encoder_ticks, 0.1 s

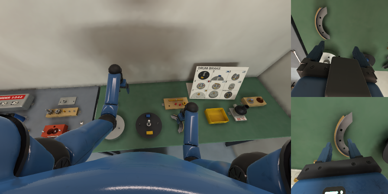R joints 7 -2 99 0 -97 -30, 420 -259 915, 0 0 -100, -38 93 0, 50. L joints 1 26 84 0 -110 -1, 585 222 1041, 0 0 -100, 0 -100 0, 94. Torso joints 836. Base. Camera 99 4 1747, 53 3 -85, 6 -100 0
2132,2022,3180,2049,942,1712,50,2056,2347,3000,2048,797,2040,94,836,0,0,2048

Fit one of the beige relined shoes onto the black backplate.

2132,2021,3150,2049,972,1717,50,2056,2347,2999,2048,797,2040,94,836,0,0,2048
